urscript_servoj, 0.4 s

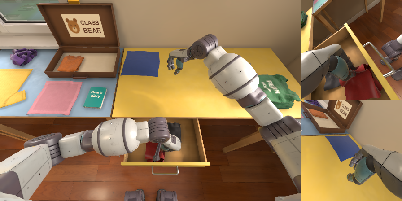R joints 61 36 -38 101 48 -69 10, 761 -138 856, -2 7 -100, 87 50 2, 26, tips 21 35 153, 30 81 155, 6 82 154. L joints 54 28 -79 122 37 -78 -6, 338 -75 678, 0 29 -96, -1 96 29, 0, tips 21 -43 154, 29 -61 154, 6 -57 153. Torso joints 465. Base. Head 0 58. Camera 193 0 1409, 53 0 -85, 0 -100 0
servoj([1.0636, 0.6335, -0.6584, 1.7659, 0.8435, -1.2038, 0.1820]) # right
rq_move(198) # right
set_thumb([0.021, 0.035, 0.153]) # right
set_index([0.030, 0.081, 0.155]) # right
set_middle([0.006, 0.082, 0.154]) # right
servoj([0.9465, 0.4909, -1.3701, 2.1219, 0.6447, -1.3699, -0.1085]) # left
rq_move(255) # left
set_thumb([0.021, -0.043, 0.154]) # left
set_index([0.029, -0.061, 0.154]) # left
set_middle([0.006, -0.057, 0.153]) # left
set_torso([0.465])
set_base([0.000, 0.000, 0.0000])
set_head([0.0015, 1.0119])

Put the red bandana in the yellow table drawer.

set_thumb([0.022, 0.035, 0.154]) # right
servoj([0.9315, 0.5010, -1.3647, 2.1078, 0.6458, -1.3155, -0.1288]) # left
rq_move(254) # left
set_thumb([0.026, -0.079, 0.139]) # left
set_index([0.028, -0.038, 0.144]) # left
set_middle([0.007, -0.050, 0.149]) # left
set_base([0.000, 0.000, 0.0001])
